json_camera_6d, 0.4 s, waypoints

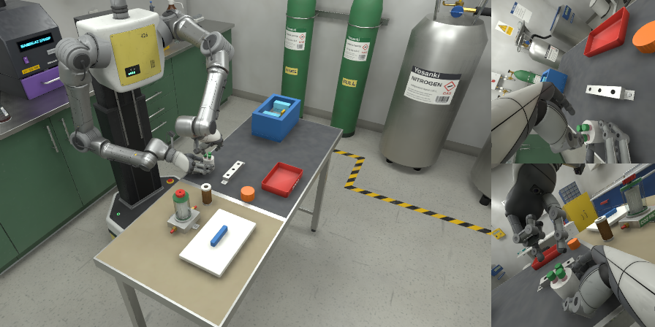R -167 4 1505, 82 11 57, 43 55 -72, 41, tips 14 20 134, 26 77 136, 7 77 135, -11 47 60. L -148 -54 1445, -20 48 85, -88 29 -38, 26, tips 14 -22 134, 16 -80 136, 6 -48 78, -11 -43 71. Base. Camera 937, 0 -80 -60
{"right": {"position": [-0.167, 0.004, 1.505], "rotation": [0.387, -0.829, -0.403, 0.426, 0.548, -0.719], "gripper": 0.041, "thumb": [0.014, 0.020, 0.134], "index": [0.026, 0.077, 0.136], "middle": [0.007, 0.077, 0.135], "ring": [-0.011, 0.047, 0.060]}, "left": {"position": [-0.148, -0.054, 1.445], "rotation": [0.433, 0.825, -0.363, -0.878, 0.295, -0.377], "gripper": 0.026, "thumb": [0.014, -0.022, 0.134], "index": [0.016, -0.080, 0.136], "middle": [0.006, -0.048, 0.078], "ring": [-0.011, -0.043, 0.071]}, "base": [0.000, 0.000, 0.000]}

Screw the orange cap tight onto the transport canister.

{"right": {"position": [-0.166, 0.004, 1.506], "rotation": [0.387, -0.830, -0.402, 0.426, 0.547, -0.721], "gripper": 0.026, "thumb": [0.016, 0.058, 0.122], "index": [0.024, 0.059, 0.131], "middle": [0.006, 0.059, 0.129], "ring": [-0.011, 0.047, 0.060]}, "left": {"position": [-0.048, -0.003, 1.351], "rotation": [0.104, 0.741, -0.663, -0.994, 0.064, -0.085], "gripper": 0.050, "thumb": [0.011, -0.005, 0.134], "index": [0.016, -0.096, 0.136], "middle": [0.006, -0.048, 0.080], "ring": [-0.011, -0.043, 0.071]}, "base": [0.000, 0.000, 0.000]}
